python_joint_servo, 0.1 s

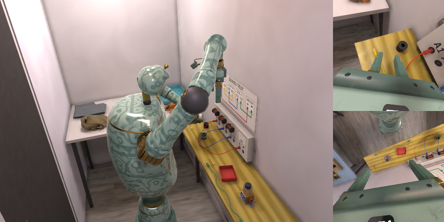R joints 150 23 -99 83 -92 140 -168, 333 -101 587, 0 0 -100, 0 100 0, 110. L joints 44 82 -75 117 58 -98 -31, 358 534 89, 24 61 -75, 92 -38 -2, 32. Torso joints 432. Base. Camera 80 -1139 1072, 3 89 -46, 99 -8 -8
right.servo_j([2.623, 0.395, -1.722, 1.455, -1.610, 2.446, -2.939])
right.gripper.move(0.110)
left.servo_j([0.771, 1.427, -1.302, 2.040, 1.013, -1.709, -0.544])
left.gripper.move(0.032)
torso.move(0.432)
base.move(0.000, 0.000, 0.000)

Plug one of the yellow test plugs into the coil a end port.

left.servo_j([0.752, 1.420, -1.303, 1.985, 1.076, -1.766, -0.410])
